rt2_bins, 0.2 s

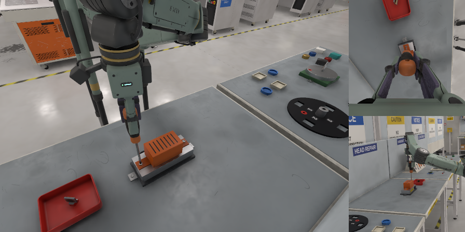R 712 -171 216, 0 0 -100, -96 29 0, 31. Base. Camera 1000 -266 499, -60 44 -67, 56 83 4

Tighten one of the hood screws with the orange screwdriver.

0 128 130 128 126 128 39 255 128 128 128
